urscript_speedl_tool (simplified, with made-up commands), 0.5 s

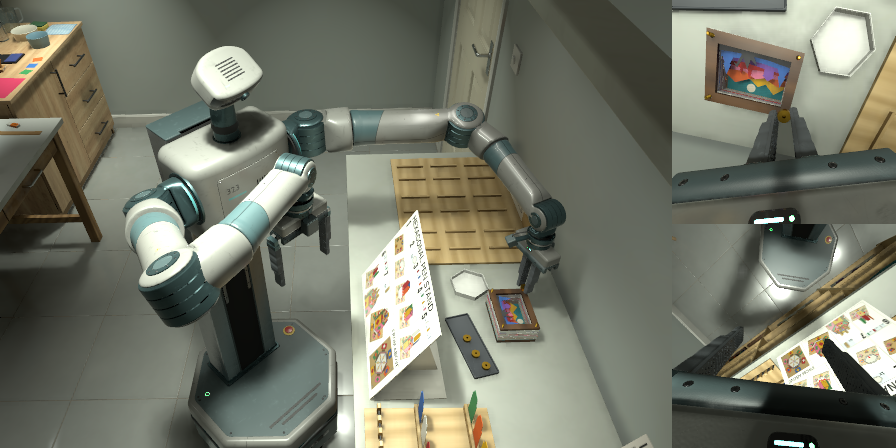R -98 891 861, 0 100 0, 71 0 71, 128. L 502 1144 1007, 0 100 0, -39 0 92, 20. Base. Camera 1227, -2 67 75, 100 3 0

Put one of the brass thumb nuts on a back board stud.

right: speedl(in_tool([0.000, 0.000, 0.000, 0.00, 0.00, 0.00]), a=5)
right: rq_move(0)
left: speedl(in_tool([0.001, -0.001, 0.000, 0.00, 0.01, 2.09]), a=5)
left: rq_move(220)
set_base([0.000, 0.000, 0.000])
